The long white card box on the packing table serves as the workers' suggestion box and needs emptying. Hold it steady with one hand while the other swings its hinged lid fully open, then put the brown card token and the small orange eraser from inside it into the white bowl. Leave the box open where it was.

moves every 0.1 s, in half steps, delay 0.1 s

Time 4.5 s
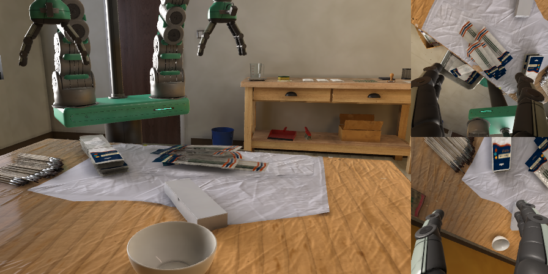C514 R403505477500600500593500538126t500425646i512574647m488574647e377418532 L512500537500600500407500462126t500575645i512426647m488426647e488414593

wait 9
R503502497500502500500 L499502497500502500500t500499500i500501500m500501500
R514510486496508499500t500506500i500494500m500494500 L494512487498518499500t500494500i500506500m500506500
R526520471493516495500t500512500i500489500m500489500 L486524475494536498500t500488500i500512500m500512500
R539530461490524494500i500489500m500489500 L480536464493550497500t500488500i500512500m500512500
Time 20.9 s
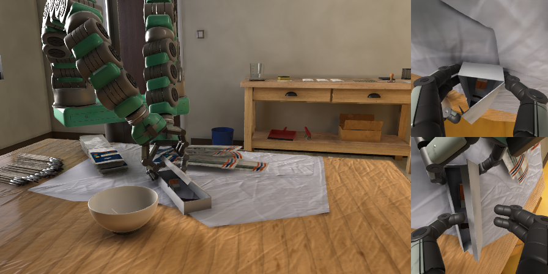C514 R476572475553582523575443533046t500468629i512531631m488531631e414475501 L470589492509590457591510541072t500548646i512460647m488459647e461471554

R508524497 L494500510501488503500t500497500i500503500m500502500
R517520500 L497500507t500489500i500505500
R523514502 Lt500487500i500505500m500504500
R525504503501500498500 Lt500495500i500504500m500505500
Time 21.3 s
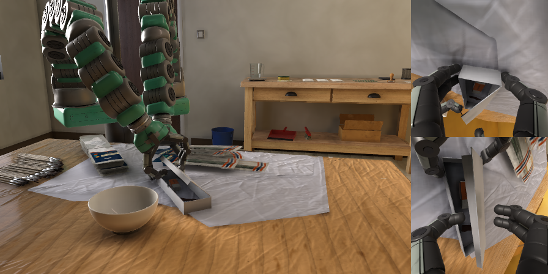C514 R478577475552582523575443533046t500468629i512531631m488531631e414479499 L469589494511590458587511547070t500546646i512459647m488457647e457471554

R525496503 Lt500499500i500503500m500504500
R523488502501500496500 Lt500496499i500506499m500508499
R523480500 Lt500491499i500508499m500510499
R524476499501500496500 Li500507499m500508499
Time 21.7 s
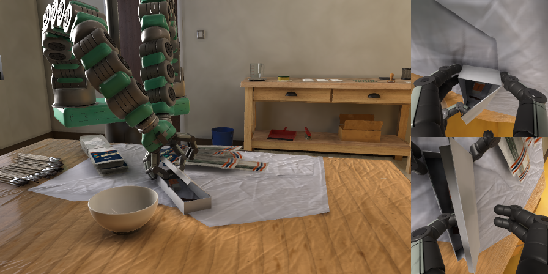C514 R483576475554581524574441532046t500468629i512531631m488531631e416481499 L469589494511590458588511547069t500545646i512461647m488458647e457471554

R526476499502500494500 Lt500489499i500508499m500509499
R529478503502502494500 Lt500489499m500510499
R535480505502500494500
R540486507503500493500
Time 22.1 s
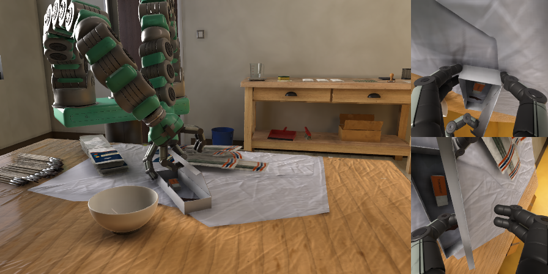C514 R490570476557579525572438531046t500468630i512531631m488531631e418480499 L469589494511590458588511547067t500545645i512462646m488459646e457471554

R544492508503500493500
R543500510501500492500
R539508509501500492500
R532516510503500493500
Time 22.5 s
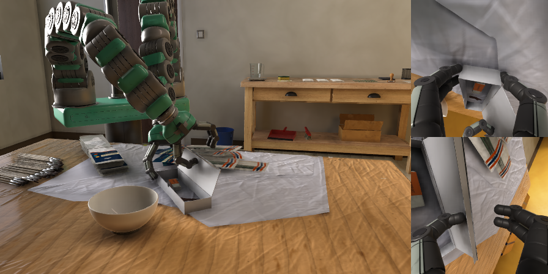C514 R499569477561575526569434530046t500468630i512531631m488531631e422482499 L469589494511590458588511547067t500545645i512462646m488459646e457471554

R527518513504500495500
R522520511502502494500
R518520509502502494500
R512516507501500496500
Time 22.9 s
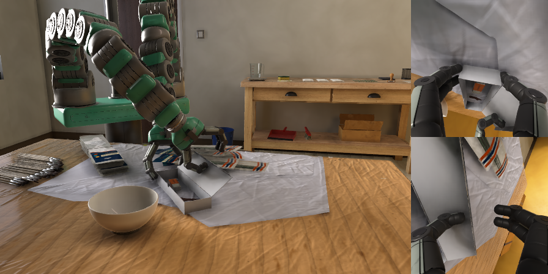C514 R505574480564571528566430528046t500468630i512531631m488531631e424489499 L469589494511590458588511547067t500545645i512462646m488459646e457471554

R509512504
R504508501
R501504503
hold
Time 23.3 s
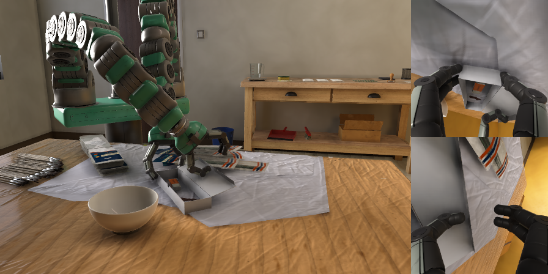C514 R507575480565571528565430528046t500468630i512531631m488531631e425491499 L469589494511590458587511547067t500545645i512462646m488459646e457471554

hold
Lt500491500i500506500m500508500
Lt500497500i500502500m500503500
R500500500 Lt500501500i500499500m500499500
Lt500501500i500499500m500499500
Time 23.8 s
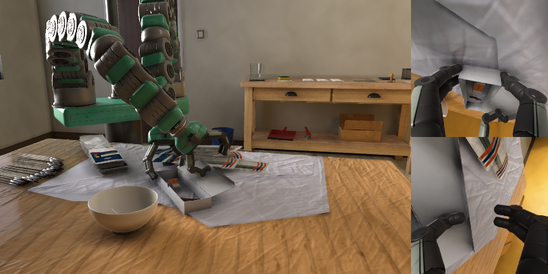C514 R507575480565571528565430528046t500468630i512531631m488531631e425491499 L469589494511590458587511547068t500545646i512461647m488459647e457471554

Lt500502500i500498500m500498500
Lt500502500i500497500m500498500
Lt500505500i500494500m500494500
Lt500505500i500492500m500495500
Lt500503500i500494500
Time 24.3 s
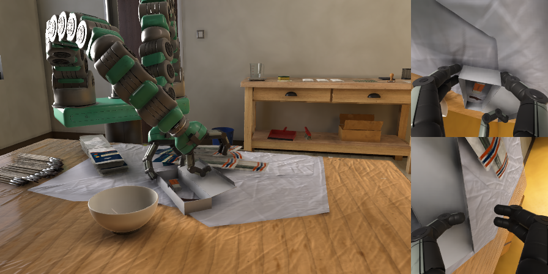C514 R507575480565571528565430528046t500468630i512531631m488531631e425491499 L469589494511590458588511547077t500549646i512457647m488455647e457471554

Lt500499500
hold
R500498500
R498496499
R490474494497504501500
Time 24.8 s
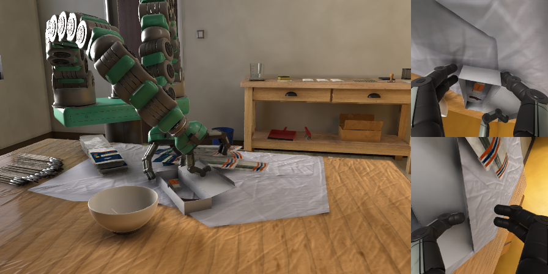C514 R507575480565571528565430528046t500468630i512531631m488531631e425490499 L469589494511590458588511547080t500550646i512453647m488452647e457471554

R477450487497510503500t500503500i500498500m500498500 L500498500
R469452481491524507500 L498492506506498502500
R462474477483536511500e509426572 L494488515510498506500
R458486471479544511500t500502499 L495478518514498508500
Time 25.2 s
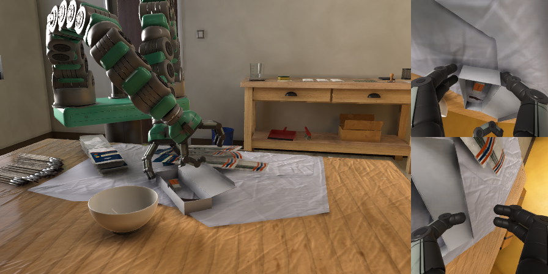C514 R501567477565574516571433523043t500470630i512530631m488530631e425476508 L469588495510592461587511548080t500550646i512453647m488452647e460469555

R455494467477550508500t500501500i500499500m500499500 L504466519517498506500
R458496471477550504500i500499500m500499500 L515448517518498505500e547462516
R458494471476550501500 L526432516519498505500
R458496475479546498500m500499500 L540430520518500503500
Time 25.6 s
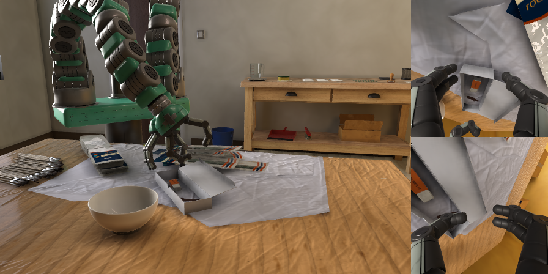C514 R493566471563576485578438509041t500471629i512529631m488529631e429468521 L470580499506595471586510550080t500550646i512452647m488452647e466463557

R462500481484542498500 L548436525516500502500
R467502479486540497500 L554440532516500502500
R469500480497546497500 L567438539514500501500
R470500482508548497500 L573440543514500503500
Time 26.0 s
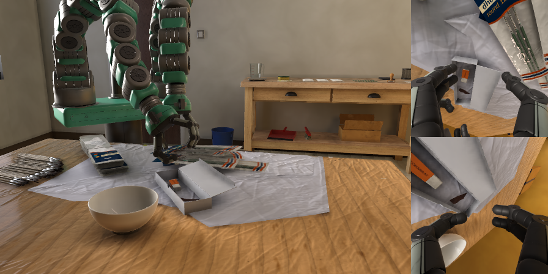C514 R483565464554571454575435489040t500471630i512528631m488528631e435467536 L481564506503599484586506551080t500550646i512452646m488452647e480452565

R483502494513536499500 L555458534510500502500
R494502498512520502500 L533478521506500500500
R500500500509512504500 L521484512504500500500
R498502499509510504500 L519484512504498500500
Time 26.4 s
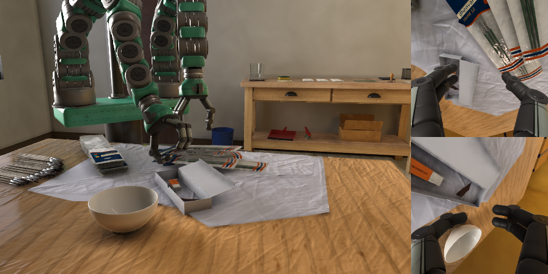C514 R480565462544574449570436468040t500471630i512528631m488528631e435463534 L491557512502599489586504551080t500550646i512452646m488452647e487448570

R500500500510510502500 L519486512504498500500
R498500499512512502500 L518486509504500500500
R501498498510510502500 L518484509
R501500498510510502500 L519484512502500501500
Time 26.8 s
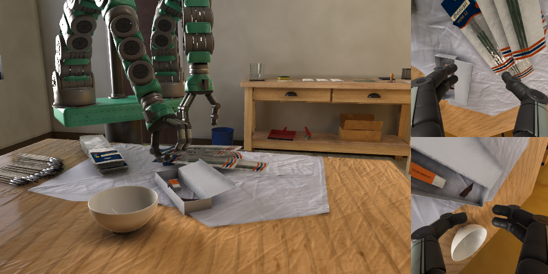C514 R479565462539579452568440457040t500471630i512528631m488528631e430460527 L495554515502600492586503552080t500550646i512452646m488452647e489447571

R500500500510510502500 L519484512504500501500
R499502502511510504500 L519486512504500500500
R499504504515510506500 L517488511504500500500
R499504502515512506500 L515488510
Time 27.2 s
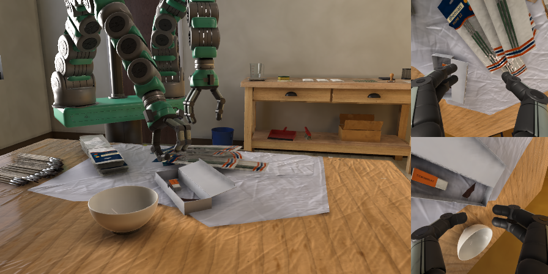C514 R479565462534583456566445448040t500471630i512528631m488528631e422461521 L499550517501600494586502552080t500550646i512452646m488452647e492445573

R501504503513512505500 L515488510502500501500
R502500501513510505500 L517488511504500501500
R501502503513510505500e523502500 L517488511504500500500
R501502503512510507500e528498500 L515488512504500500500
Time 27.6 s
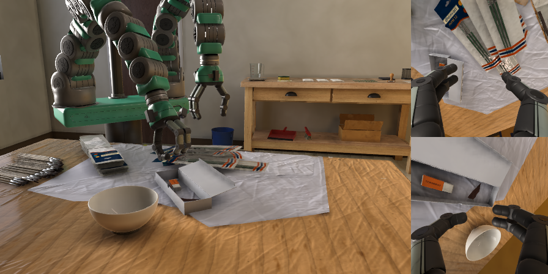C514 R478566463528589464563454437040t500471630i512528631m488528631e421464520 L503547519500600496586502552080t500550646i512452646m488452647e494443575

R501504503522516511500e545504500 L520484514504500500500
R500506504535526516500e569514494 L531478519506500502500
R506504507538532519500e582524489 L530478518
R510504508535530520500e581534484 L515488510
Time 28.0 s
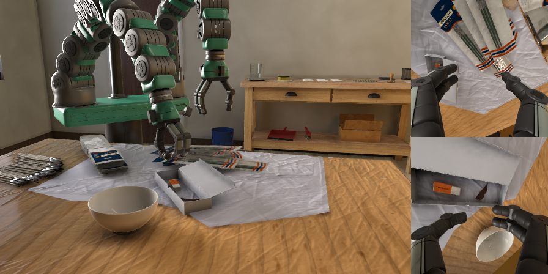C514 R477568464517596477556471422040t500471630i512528631m488528631e430465519 L508543523500600499586501551080t500550646i512452646m488452647e497442577

R508504507530526518500e567540481 L504496501503500499500
R505506504522518515500e549542485 L501500498
R503504503513512511500
hold
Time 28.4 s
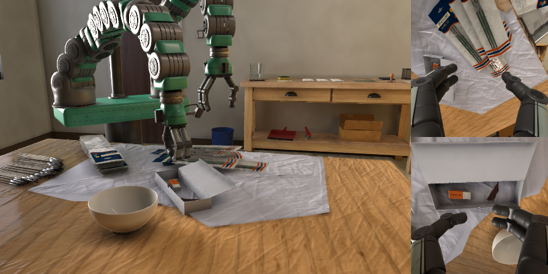C514 R479569467501600499541498409040t500471630i512528631m488528631e446475516 L510542524500600500586500552080t500550646i512452646m488452647e497441578

hold
R499502502502500501500 L500500500
hold
hold
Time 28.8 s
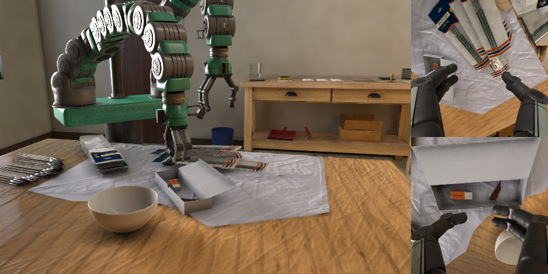C514 R479569467500600500540500408040t500471630i512528631m488528631e446475515 L510542524500600500586500552080t500550646i512452646m488452647e497441578

R510520480500502500500t500499500i500501500m500501500
R519542462500504500500
R525558452498504499500e523580464
R524568454498504499500e512578453
